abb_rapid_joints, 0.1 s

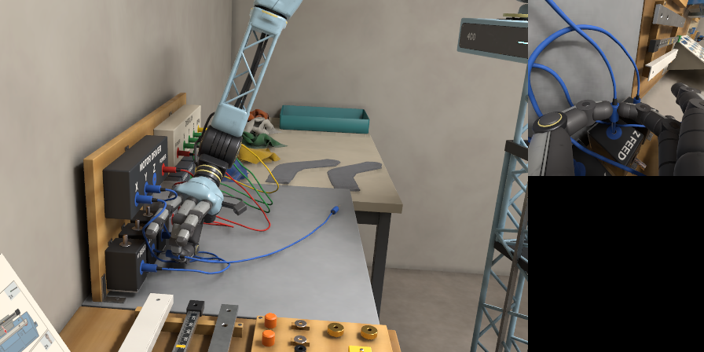R joints 11 83 9 77 -90 -40 17, 856 137 45, 37 69 -62, 18 60 78, 5, tips 0 -17 158, 30 94 176, 0 12 161, -30 94 176. Torso joints 838. Base. Camera 880 1143 529, -18 -94 -30, -98 18 4
MoveAbsJ [10.6,83.5,8.9,77.5,-90.0,-39.7,17.4], vmax, fine, tool0;
g_MoveTo 5.4;
Set_thumb [0.0,-17.1,157.9];
Set_index [30.3,93.9,176.0];
Set_middle [0.0,11.6,160.7];
Set_ring [-30.3,94.0,176.2];
Set_torso [838.2];
Set_base [0.0,0.0,0.0];

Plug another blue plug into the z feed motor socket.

MoveAbsJ [10.4,83.2,8.3,77.1,-90.9,-39.9,18.3], vmax, fine, tool0;
g_MoveTo 0.0;
Set_thumb [0.0,6.4,141.4];
Set_index [30.3,94.2,175.8];
Set_middle [0.0,-25.4,129.7];
Set_ring [-30.3,94.4,176.0];
Set_base [0.1,0.0,0.0];
